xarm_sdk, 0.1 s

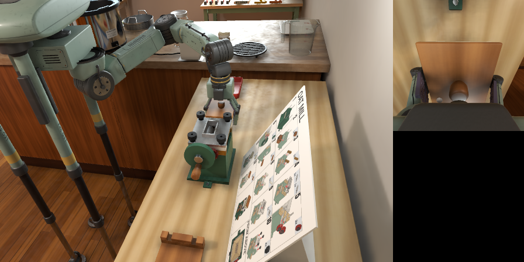R 683 -35 41, 0 0 -100, -99 12 0, 85. Base. Camera 750 -908 645, -15 79 -60, 99 12 -9
arm.set_servo_cartesian([682.7, -35.5, 40.9, 180.0, -0.2, -96.8])
arm.set_gripper_position(606)
base.move(0.0, 0.0, 0.0)

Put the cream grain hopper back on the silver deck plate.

arm.set_servo_cartesian([682.7, -35.5, 50.9, 179.9, -0.2, -96.8])
arm.set_gripper_position(538)
